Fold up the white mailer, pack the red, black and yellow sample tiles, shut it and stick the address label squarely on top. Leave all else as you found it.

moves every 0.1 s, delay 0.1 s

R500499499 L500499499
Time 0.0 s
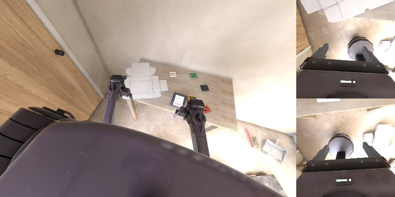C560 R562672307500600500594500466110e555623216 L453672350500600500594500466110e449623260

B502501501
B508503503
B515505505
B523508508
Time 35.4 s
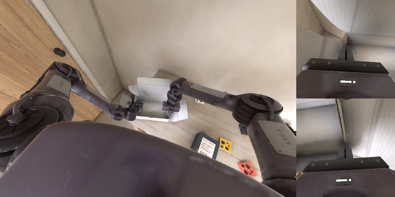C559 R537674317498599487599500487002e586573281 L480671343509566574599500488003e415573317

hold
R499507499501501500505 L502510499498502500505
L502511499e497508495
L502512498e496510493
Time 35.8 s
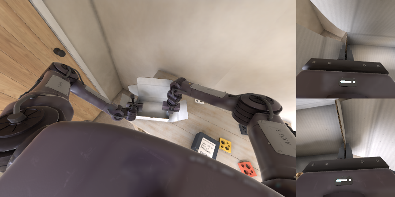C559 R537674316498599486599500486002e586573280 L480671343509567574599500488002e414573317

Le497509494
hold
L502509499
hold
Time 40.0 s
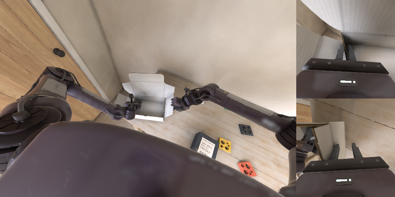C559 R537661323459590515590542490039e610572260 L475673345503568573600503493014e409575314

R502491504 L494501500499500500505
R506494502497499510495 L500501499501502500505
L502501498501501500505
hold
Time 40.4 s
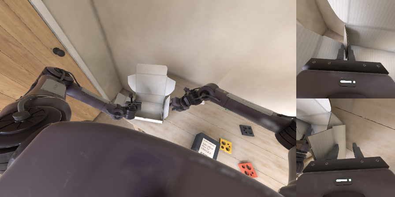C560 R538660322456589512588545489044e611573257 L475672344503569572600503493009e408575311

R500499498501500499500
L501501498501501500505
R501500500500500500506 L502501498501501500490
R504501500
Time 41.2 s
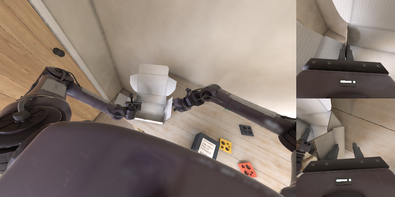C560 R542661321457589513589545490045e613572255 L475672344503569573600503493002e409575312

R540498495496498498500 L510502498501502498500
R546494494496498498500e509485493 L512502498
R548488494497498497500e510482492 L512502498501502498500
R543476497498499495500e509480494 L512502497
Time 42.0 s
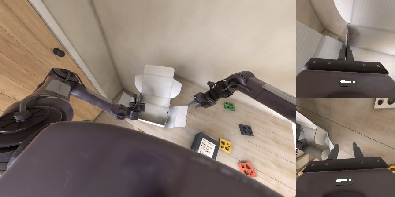C559 R572647321470595504595531490045e619559252 L483672342507569572599502489002e411577313

R449492526499500487500e457484554 L501502501
R449505527499500488500e448492551
R455516526499500488500e440497547
R467520520499500490500e446499534
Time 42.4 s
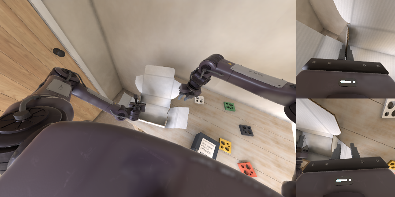C560 R554643332490599502599510489030e602553274 L484673342508569572599501488002e413577313

R479516515500500493500e460503520
R491509508e478504510
hold
hold
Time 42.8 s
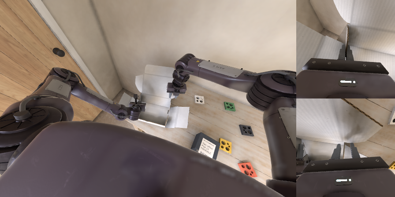C560 R544650339501600500599499489030e585553284 L484672342508569572599501489002e413577313

R501500498
hold
hold
hold
R501500498
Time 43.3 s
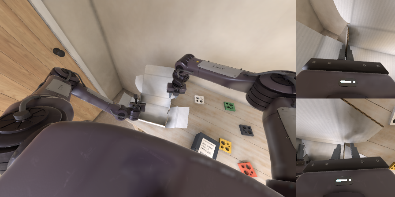C560 R544650340501600501599499489030e584554284 L484672342508569572599501488002e413577313

hold
hold
hold
R498502491500504498500
R495506482499508496500
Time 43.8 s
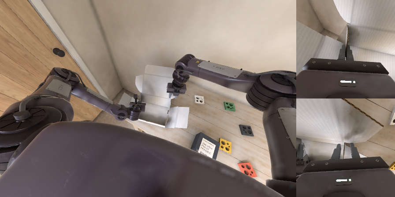C560 R544650339501600501599499489030e585554284 L484672342508569572599501488002e413577313

R491510475498511494500
R491512474498513494500
R494515482498509496500
R499517491
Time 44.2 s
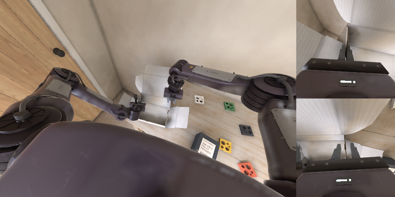C560 R540654330508600498596491473030e583557284 L484672342508569572599501488002e413577313

R502514496500501499500
R502510498500500500470
hold
R501501499
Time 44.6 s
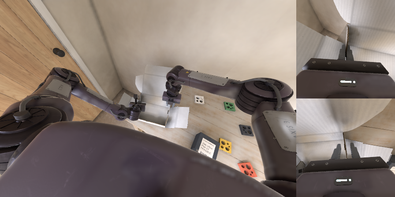C560 R540661328510599496595489470030e581561284 L484672342508569572599501488002e413577313

hold
hold
hold
L500502500502500499524
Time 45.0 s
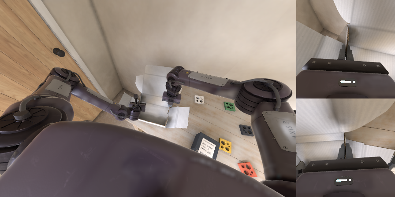C560 R540661328510599496595490471002e581561284 L484672342508569572599501488002e413577313

hold
hold
hold
hold
hold
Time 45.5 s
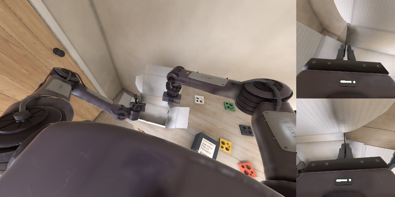C560 R540661328509599496595490471002e582561284 L484672342508569572599500488018e413577313

R501499499501500499500
R502500502501499500500
R503502505501497501500 L500501497
R504505509503495502500 L499501496501501500500
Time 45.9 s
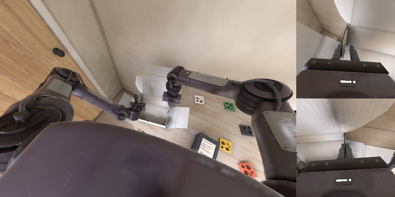C560 R540661328509600496595490471002e581561284 L484672342508568573599500488026e413577313

R505506511505494502500 L498501496
R505507510509494502500 L498501495501501500500
R504507508514494501500e517498493 L499500495501502500500
R504507505517495501500 L499500496e499503498
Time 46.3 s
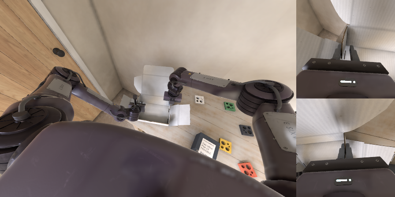C560 R542665333506600503598495480002e584562283 L484672341509568572599500488026e414577313

R502506503518495500500 L499500497e497505496
R501506499519497499500 L500500497e498504497
R500505495520498499500 Le499504497
R499505493520499498500e517513486
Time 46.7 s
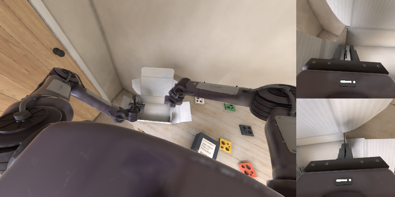C560 R543668335506595529599498486002e592562279 L483672340510568572599500486026e412577313

R499505492518500498500e514517486
R500505493515500498500
R500504495512500498500 L500500499
R500504497508500499500
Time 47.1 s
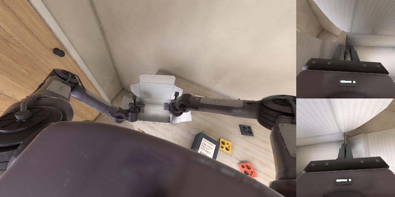C560 R542670332508584554599499486002e598567274 L483672340510568573599500486026e412578312

R501503498504500499500e501506497
Re502506497
R501502499
hold
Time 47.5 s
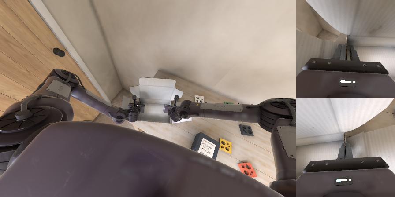C560 R542670331509579560599500486002e599569272 L483672340510568572599500486026e412578312

hold
L500498496501499500490
L500495492501498500500
L501493490500497500500
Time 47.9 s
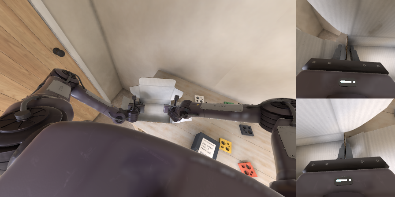C560 R542670331509579560599500486002e599569272 L483671339509568573599500487026e412578312

L501494490500497500500
L502497494501498500483
L501498498
hold
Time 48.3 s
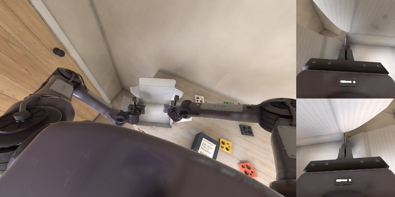C560 R542670331509579560599500486002e599569272 L483670336507568573600500491003e414578314

R501502499500499499528
L501501499
R500501498 L501502499
R499493493
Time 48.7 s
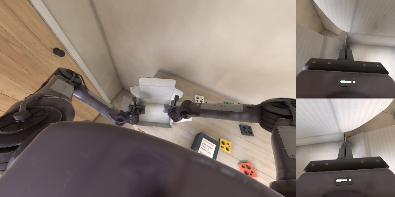C560 R542670331509579560599499486004e599568273 L483670336506568573600500491002e415578314

R498482486499500500500
R498473477495500501500e513493491
R498470470490499501500e513494490
R498475466482499502500e507495495
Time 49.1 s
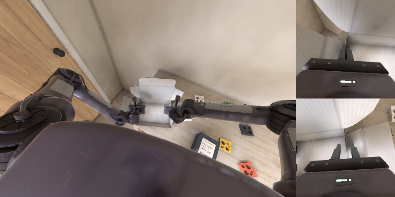C560 R541662324508582556599499487030e603567270 L483670336506568573600500491002e415578314

R500482463474499503500e502492501
R501486462471498503500
R500489461471498502500
R499495465476499502500e493492508
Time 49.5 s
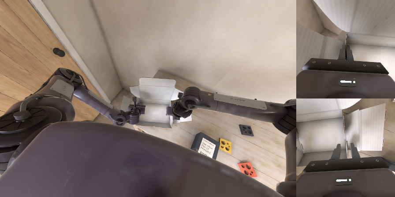C560 R541654308503597523600500490030e605564269 L483670337506568573600500491002e415578314

R498500474482500501500e494489509
R499501486490500501500e495493506
R500500495
hold
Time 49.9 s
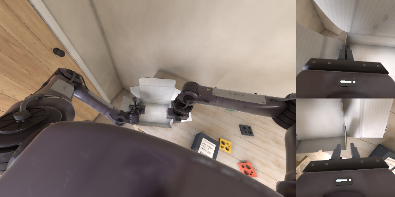C560 R540654299501600501600499491030e603560272 L483670336506568573600500491002e415578314

hold
R501513501498500500500
R501525503496500500486
R501526503496500500500
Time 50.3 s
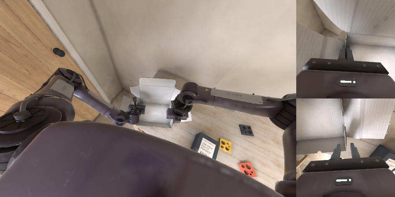C559 R540658299501600499600499491030e603562272 L483670337506568573600500491002e415578314

R500521501
R500511500
R500503499500500500500
hold
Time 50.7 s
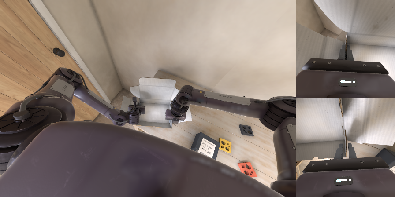C560 R541665300501600496600499491016e600566273 L483670336506568573600500491002e415578314

R500500499500500500484
hold
hold
R502499499500500500500
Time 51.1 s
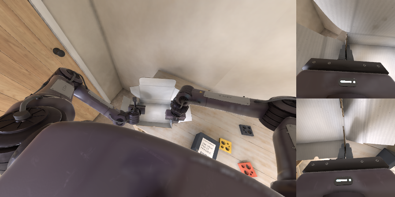C560 R540666300500600496600499491002e600567273 L483670336507568573600500491002e415578314

R502500500499500500500 L500503498
R502502506496500500500 L501502499497500500500
R502506513493500500500 L500501500495501500500
R502511519 L499501500496501500500
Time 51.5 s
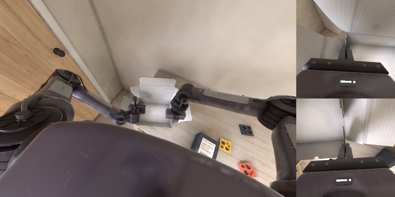C559 R541666302500600490600500492002e599567274 L483670337506569572600500492002e413579313

R503516522 L500502499497501500500
R503519519 L500502499
R503521516502501499500
R502518510e489505505 L501503498501500500500
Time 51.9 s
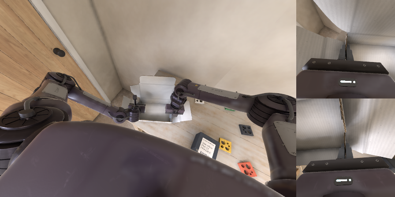C559 R542670310499599487600500492003e594568277 L483670337507571570600500491002e409579310

R501515506 L500504497503500500500
R501513503 L501505498503501500500
R501511501 L502507499502501500500
R501512502 L502509500
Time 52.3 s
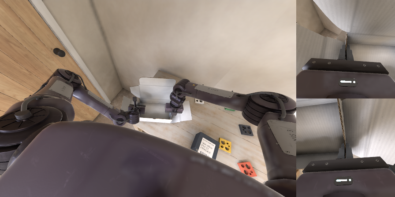C559 R542673313499599488600500492002e591569279 L483670338507568573600500491002e414579314

L502511501
L502512501
hold
hold
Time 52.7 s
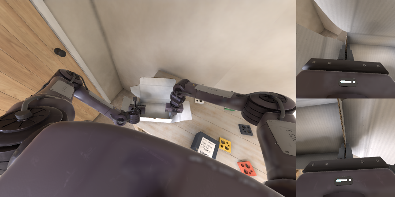C559 R542673315499599488600500492002e591569281 L484670339507567574600500491003e415580315

hold
R501512502500501499505 L502515501499501500505
L502518501
L502517501498501500500
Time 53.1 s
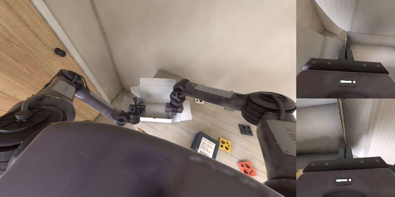C559 R542673315500599488600499491002e591569281 L484672339506566575600500492003e416580316

L502514501
R501512501500500500500
hold
hold
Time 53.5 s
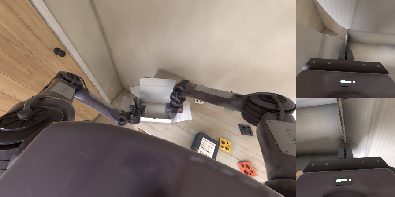C559 R542674314499599488600500492003e591570280 L484673338505568573600500493003e415581314

hold
hold
hold
R501506500500500499517 L501509502501502500490
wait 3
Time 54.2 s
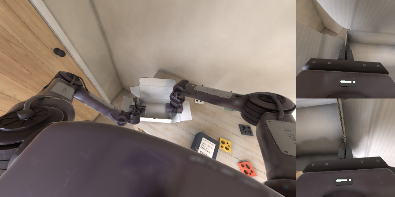C559 R542674314500599489600499492007e590570280 L484673338506568573600500492003e415581313

hold
R500500500
R500493501 L501509502
R500479502
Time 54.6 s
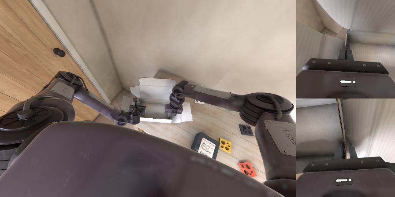C559 R542675314500599488600499492019e590570279 L484673337506568573600500492002e415581313

R502465506504500500500
R507456510510500500500
R514456514518500499500e531474485
R520462518528499498500e537474476
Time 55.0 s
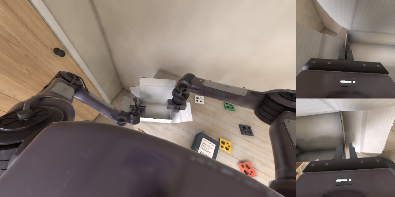C559 R544659317501600500600499491019e596563277 L484673337506569573600500492002e415581313

R522470521533499497500e537484470
R521478525535499497500e534495467
R518486529532499498500e527500470
R515494532525500498500e516504480
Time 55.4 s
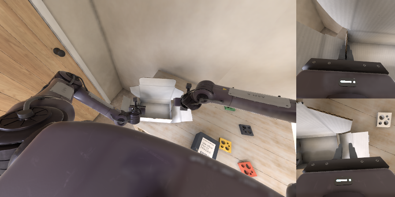C559 R553646327504588548600499493019e611556265 L483673337506569573600500492002e414581313

R511501534517500499500e503505493
R507505535508500499500
R503505532
R501504525
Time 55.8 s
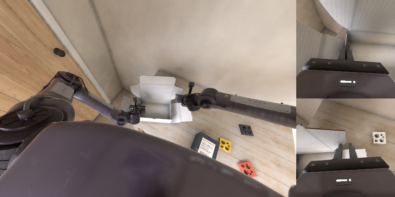C559 R557647342506576565600499492020e614557262 L483673337506569573600500492002e414581313

R502503515
R502501507
R502499498
R501498489e504496496
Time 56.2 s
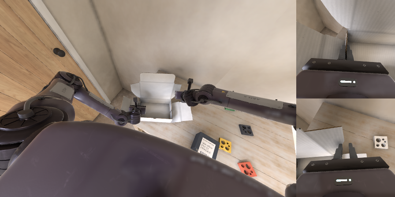C559 R557648347505576564600499493020e612559264 L483673337505569573600500493002e414581313

R502497478e509495490
R503496468499500501500e515495482
R509498465494499502500e516494478
R518503467486498505500e516490477
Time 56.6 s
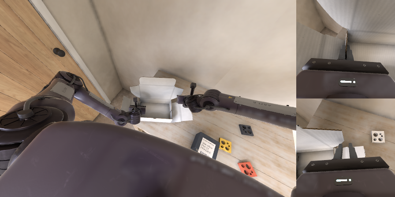C559 R559646336505577563600500493019e616557259 L484673337505569573600500493002e414581313

R526508470479498508500e514489478
R533510472474498509500e510489483
R538512475472497510500e505492490
R543514480472497510500e501496498
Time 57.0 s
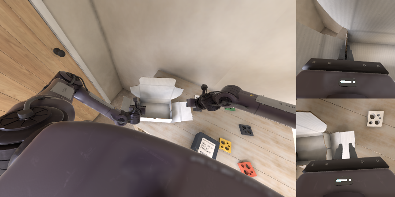C559 R571649323493593536599510495019e622552250 L483673337505568573600500493002e414581313

R541512485476498508500e496497509
R532509491482499506500
R521506495489499504500
hold
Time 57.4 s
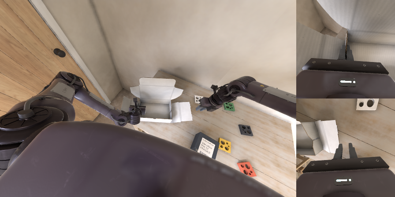C559 R587655317481598505598520493019e621551251 L483674337506568573600500492002e414582313

R501500499499500500500
R499500500
hold
R499508502500500504480
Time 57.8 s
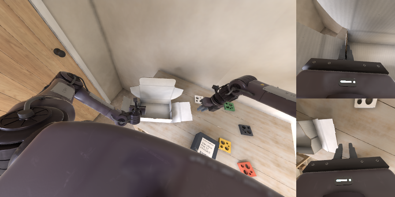C559 R588655317480598503598520493019e620552252 L483674337506568573600500492002e415582313

R496521504500500511500
R487535505500500519500
R475546505501500526500
R464540505502500527500
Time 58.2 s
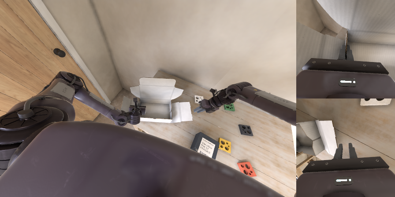C559 R584666318459591502591541493011e619558254 L483674337506568573600500492002e414582313

R456519504503500524500
R459500503502500516500
R473491502501501507500e501502499
R478484502500501502540
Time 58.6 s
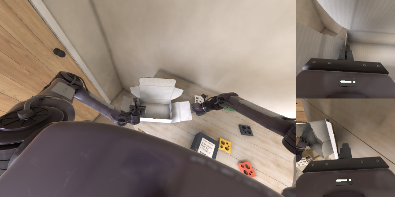C559 R567673320434575504575566495000e613572256 L483674337506568573600500492002e415581313

R476477502500500500540
R473476502500500500540
R474483502500500500540
R473490502500500500529
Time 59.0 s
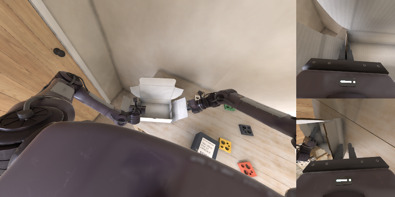C559 R557663321433575505574567494023e616569255 L483673337506568573600500492002e414581313

R469495503
R467498503500500498500
R468496503500500494500e491499515
R471498502501501487500e491493516
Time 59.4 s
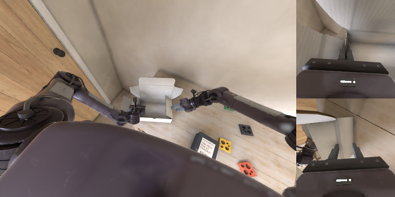C559 R545662322436577505577564493042e614570257 L483673337506569572600499492002e413581313

R477505501504503477500
R489509500509505469500
R495510500515506466500
R499512503519506467500
